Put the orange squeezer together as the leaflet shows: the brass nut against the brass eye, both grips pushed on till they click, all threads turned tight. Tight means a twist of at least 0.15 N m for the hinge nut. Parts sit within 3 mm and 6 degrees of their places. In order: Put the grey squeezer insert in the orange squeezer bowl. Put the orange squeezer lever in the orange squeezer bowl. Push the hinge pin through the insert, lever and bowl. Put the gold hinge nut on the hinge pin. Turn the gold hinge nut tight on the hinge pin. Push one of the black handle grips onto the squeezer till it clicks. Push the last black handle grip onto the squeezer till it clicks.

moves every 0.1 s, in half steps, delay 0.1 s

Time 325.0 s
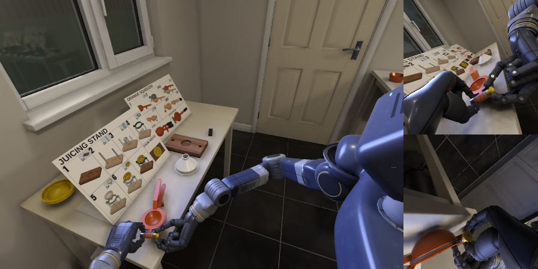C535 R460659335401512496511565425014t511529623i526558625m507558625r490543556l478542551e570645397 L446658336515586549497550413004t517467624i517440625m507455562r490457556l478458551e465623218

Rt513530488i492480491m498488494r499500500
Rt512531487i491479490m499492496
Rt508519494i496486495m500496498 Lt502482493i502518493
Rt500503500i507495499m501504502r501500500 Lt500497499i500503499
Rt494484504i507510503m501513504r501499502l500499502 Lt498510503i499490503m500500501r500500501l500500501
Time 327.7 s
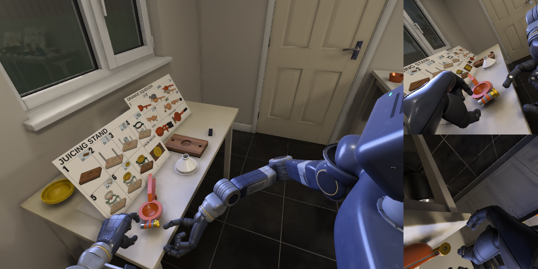C535 R467659335401511496510564424043t515517624i524576625m507576626r490540566l478539560e578647397 L443649336515586549497550413020t515478624i515429625m507456574r490460566l479461559e463616218

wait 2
Rt500499500i500501500
Rt500495501i499507501m499492496
Rt500485502i496516502m498478483
Rt500476500i493523499m499470463
Rt500477498i494520497m501480462
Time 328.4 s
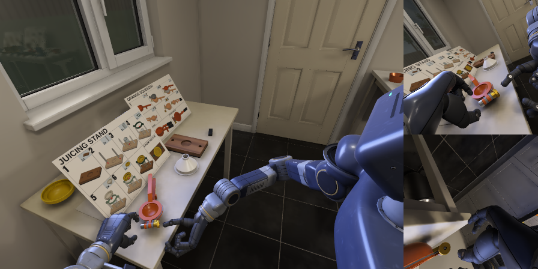C535 R467659335401511496510564424052t515507626i521589627m505559613r490540566l478539560e577647397 L443648336515586549497550413020t515478624i515429625m507456574r490460566l479461559e463616218

Ri495512497m501491473
Rm501499487
Rm500499492
hold
R503496501 L502496499
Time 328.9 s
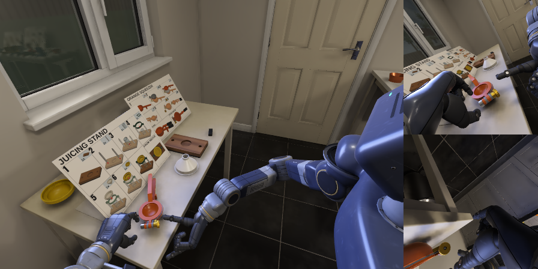C535 R467659335401511496510564424071t515488623i515605624m506544575r490540566l478539560e577647397 L443648336515586549497550413020t515478624i515429625m507456574r490460566l479461559e463616218

R503486501e499488498 L502484499e499486503
R502468499e499472498 L502468499e499470503
R502454499e497460499 L503454501e499458503
R502450499e496456502 L503448501e498456501
R502454499e496456502 L502452499e498458501
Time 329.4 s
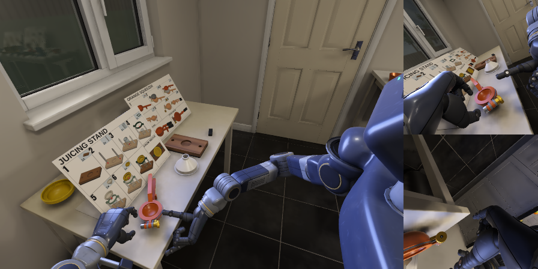C535 R467651335401511496510564424071t515488623i515605624m506543574r490540566l478539560e577642397 L443640336515586549497550413020t515478624i515429625m507456574r490460566l479461559e463610218

R502458499e498458501 L502458499e498460501
R502466499e502462499 L502466499e501464502
R502480499e503472497 L503482501e501478502
Re502490499 Le501494502
hold
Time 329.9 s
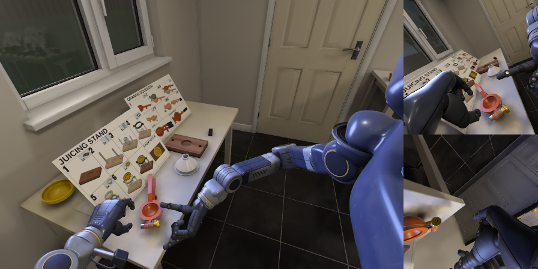C535 R467643335401511496510564424071t515488623i515605624m506543574r490540566l478539560e578631396 L443632336515586549497550413020t515478624i515429625m507456574r490460566l479461559e463600218

hold
L502496499
R504498500t500504501i500499500 Lt500502500i500498500
R512498508503500497500t500514501i500490501 L505498496499502503500t500510500i500489500
R521498519505500491500t500516501i500488501 L510502492499508507500t500519500i500481500
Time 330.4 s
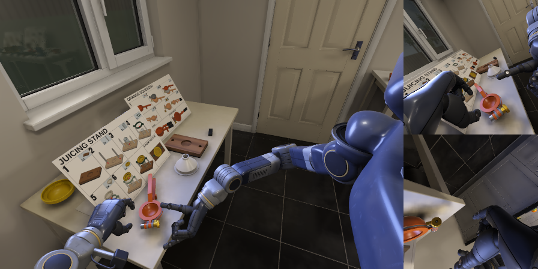C535 R468643335401512496511565424068t515491624i515604624m506543574r490540566l478539560e578631396 L443632336515586549497550413022t515479624i515427625m507456574r490460566l479461559e463600218

R535498537508500484500t500512500i500485501 L515506485496514512500t500524500i500476500
R551500555513500473500t500512500i500486501 L519510477494520516500t500523499i500478498
R563500567517500467500t500514500i500487500 L522512474493526520500i500486498e500490496
R570498575518500464500t500513500i500489500 L525514472492528523500t500508499
R571498577520500459500t500504500i500496500 L526516470492528523500
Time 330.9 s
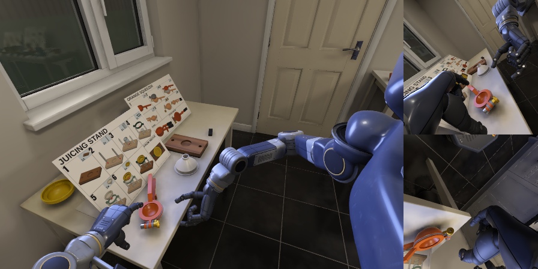C535 R481644349406534498526569432033t515514625i515581625m506543574r490540566l478539560e583621404 L447635330510590542475544414069t515510624i515396624m507456574r490460566l479461559e463600217

R570498575522500454500t500502500i500495500 L526516470491528521500
R568498574523500451500t500502500i500496500 L524514470491528521500
R566498574525500451500t500501500i500497500e490422522 L524514470492528523500
R566500574525498451500t501508499i501490499m500500498r500500498l500500499e485422517 L526514470492528523500
R565500573525498451500t500501500i500499500m501500500r501500500l501500500e483432511 L526516470490528524500
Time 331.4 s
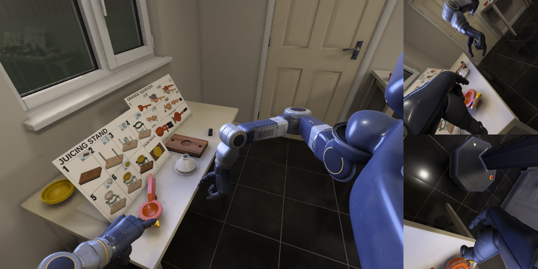C535 R500645370429569509555564447025t515519624i515574626m506543574r490540566l478539560e586601412 L453640322500594534444528422071t515512623i515395624m507456574r490460566l479461559e464597215

R565500573525500451500m500500501r500500501e479438507 L526516470490528522500
R563502573527500450500r500500501e477444503 L524514468491528521500e498480496
R563502573527500450500e474454500 L524514470491526521500e501480493
R564502571525500451500e473450498 L523514471493526520500e501480493
R564504571526500452500e472438494 L520512476494522518500e501490497
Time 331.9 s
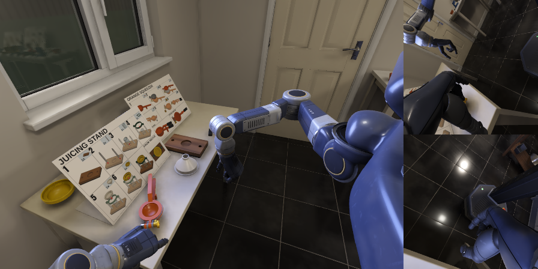C535 R519647391466590528581543460023t515520625i515573626m506543574r490540566l479539560e582584414 L459645313488595527422508438071t515512623i515395624m507456574r490460566l479461559e465593213

R565504573526500452500e465428489 L515508485496514512500e502494499
R568506574525500455500e465424484 L508504492498506505500
R566506574522500460500e472448486
R565506573520500464500e482482492
R561506568517500467500e488502498 L502498499
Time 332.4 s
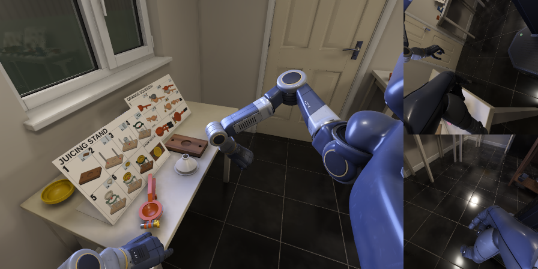C535 R537649410501589546593516467023t515520625i515573626m506543574r490540566l479539560e575567411 L461646310484595527416501446071t515512623i515395624m507456574r490460566l479461559e465591212

R549504551513500475500e494506500
R534504534510500483500e494506500
R518502516505500491500
R506500504
R503498501502500499500
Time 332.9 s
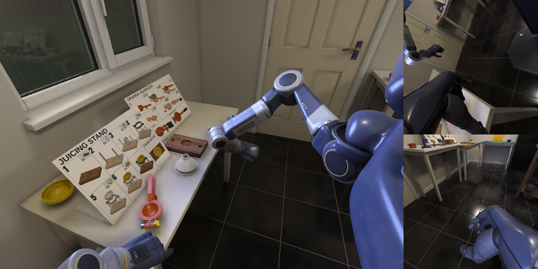C535 R549650423519581555595500468023t515520625i515573626m506543574r490540566l479539560e573568411 L461646310484595526416501445071t515512623i515395624m507456574r490460566l479461559e465591211

hold
hold
hold
R501500497
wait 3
B502497502
B508490506
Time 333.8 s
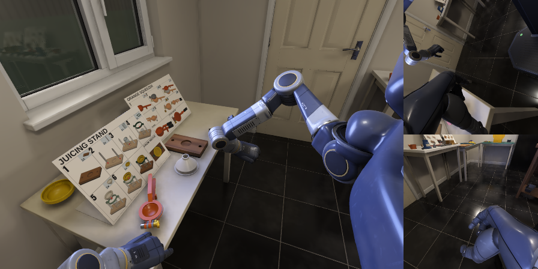C535 R549650423519581556595500468023t515520625i515573626m506543574r490540566l479539560e573568411 L461646310484595527416501445071t515512623i515395624m507456574r490460566l479461559e465591211

R501500502 B514480511
L502500506498502501500 B521471515
R502504506 B527464519
B532458523
B535454526
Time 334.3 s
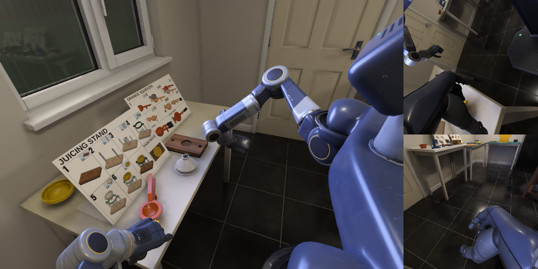C535 R541650440516581557596500473023t515520625i515573626m506543574r490540566l479539560e567568426 L459646322482595525419500442071t515512623i515395624m507456574r490460566l479461559e468590222

B537451527
B538449528
B539449528
B537451527
B534455525
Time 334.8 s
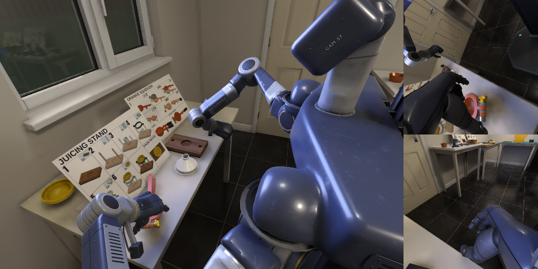C535 R522650470510581558599500484023t515520625i515573626m506543574r490540566l479539560e550568459 L454646344480595523426500433071t515512623i515395624m507456574r490460566l479461559e473590245

B530460523
B526467519
B520474514
B513483509
B506492505
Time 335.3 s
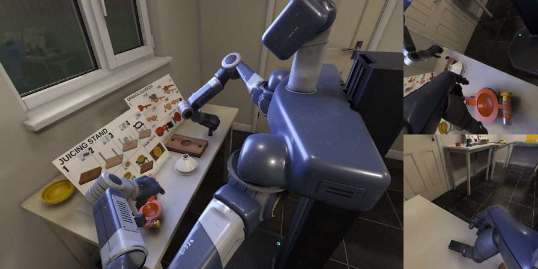C535 R508650490505581559600500491023t515520625i515573626m506543574r490540566l479539560e535568482 L449646359478595521431500428071t515512623i515395624m507456574r490460566l479461559e476590263

L502498495
hold
hold
hold
hold
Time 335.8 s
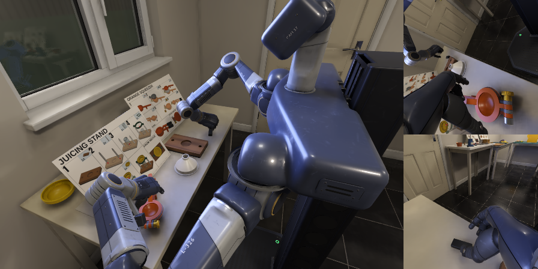C535 R507649490505581559600500491023t515520625i515573626m506543574r490540566l479539560e533568484 L449646359478595522431500428071t515512623i515395624m507456574r490460566l479461559e476590265

hold
hold
R503514501 L504506498
R502528504 L503514501
R501534502500498500500 L503516501
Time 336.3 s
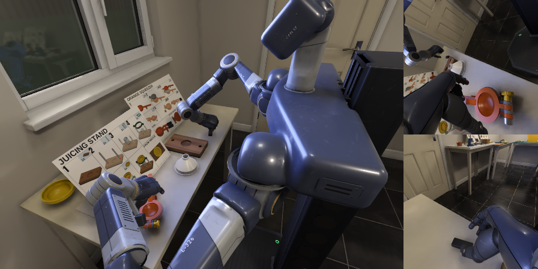C535 R507652491505581559600500491023t515520625i515573626m506543574r490540566l479539560e533569484 L449647359478595522431500428071t515512623i515395624m507456574r490460566l479461559e476591265

R500532500 L503514501
R500518500 L502508499
R502504499 L502502499
hold
hold
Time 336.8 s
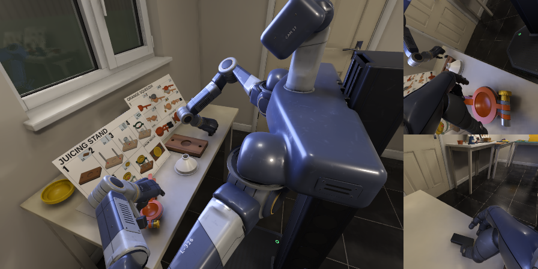C535 R507657491505581559600500492023t515520625i515573626m506543574r490540566l479539560e532573484 L449650360478595522431500428071t515512623i515395624m507456574r490460566l479461559e476593265

R503510501498500501500
R503520501
R503528501
R502530499e487516495
R501528497e487514495
